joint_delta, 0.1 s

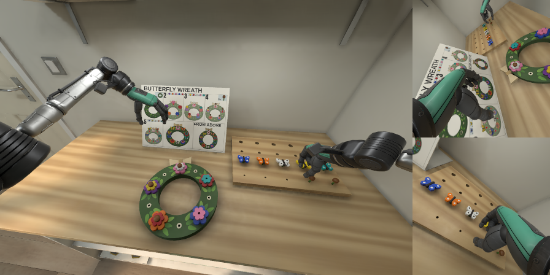R joints 79 87 -81 125 56 -56 53, 469 -321 89, 0 2 -100, 100 -6 0, 15, tips 15 26 125, 16 68 125, 7 44 74, -10 40 66, -21 39 59. L joints 88 37 -60 50 103 -91 -69, 620 251 178, 0 0 -100, -14 99 0, 78, tips 15 0 124, 21 -93 125, 4 -93 125, -12 -93 122, -27 -91 108. Torso joints 239. Base. Head 3 32. Camera 147 4 482, 78 4 -63, 5 -100 -1

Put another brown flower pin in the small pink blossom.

R482544497475521553453501t500500500i499501501m500500499r500500500l500500500 L500499500498500500499501t500500500i500500500m500500500r500500500l499497498
